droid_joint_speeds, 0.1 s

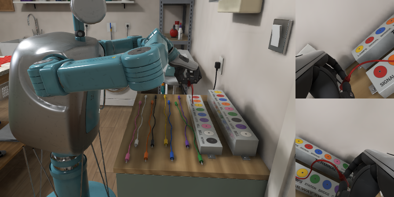R joints 115 21 -85 111 -123 91 -79, 552 -7 163, 15 19 -97, 98 -15 12, 2, tips 17 34 106, 18 57 108, 7 45 65. L joints 105 63 -88 119 49 -69 67, 591 272 95, 19 0 -98, -98 -5 -19, 1, tips 18 -34 106, 19 -57 108, 6 -45 63. Torso joints 176. Base. Camera 445 -842 436, -7 93 -37, 100 7 0

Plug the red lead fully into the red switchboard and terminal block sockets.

[-0.23, -0.50, 0.08, -0.52, -0.54, -0.35, 0.71, 1.00, 0.000, 0.000, 0.000, -0.002, -0.010, -0.006, 0.000, 0.000, 0.000, 0.21, 0.52, 0.07, 0.62, 0.23, 0.41, 1.05, 1.00, 0.000, 0.000, 0.000, 0.000, 0.000, 0.000, 0.000, 0.000, 0.000, -0.006, 0.000, 0.000, 0.00]
